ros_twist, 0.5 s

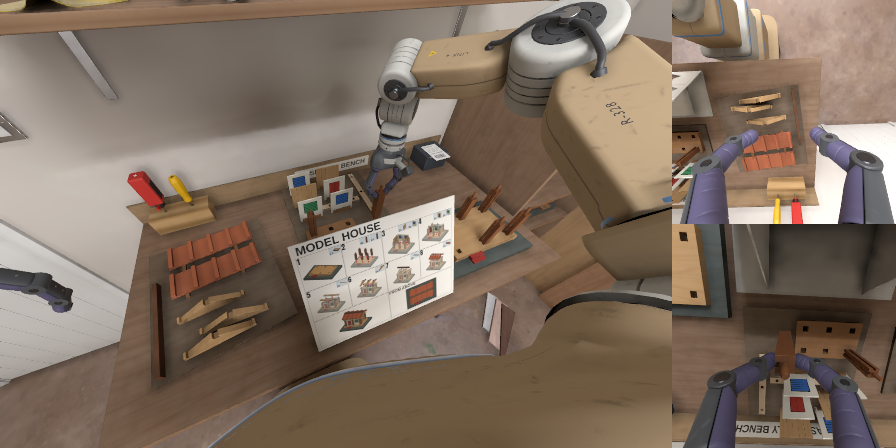R 485 -318 214, 0 1 -100, -2 100 1, 15, tips 0 -15 145, 0 17 145. L 308 295 366, 0 0 -100, -1 100 0, 60, tips 0 38 146, 0 -38 147. Base. Head -21 50. Camera 88 -27 644, 60 -23 -77, -36 -93 0

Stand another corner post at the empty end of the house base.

right_twist: {linear: {x: -0.056, y: -0.228, z: 0.008}, angular: {x: -0.01, y: 0.00, z: -0.02}}
right_gripper: {position: 0.001}
right_thumb: {thumb_x: 0.000, thumb_y: 0.000, thumb_z: 0.000}
right_index: {index_x: 0.000, index_y: 0.000, index_z: 0.000}
left_twist: {linear: {x: 0.000, y: -0.001, z: 0.000}, angular: {x: 0.00, y: 0.00, z: 0.00}}
left_gripper: {position: 0.060}
left_thumb: {thumb_x: 0.000, thumb_y: 0.000, thumb_z: 0.000}
left_index: {index_x: 0.000, index_y: 0.000, index_z: 0.000}
cmd_vel: {linear: {x: 0.000, y: 0.000}, angular: {z: 0.000}}
head: {pan: 0.00, tilt: 0.00}
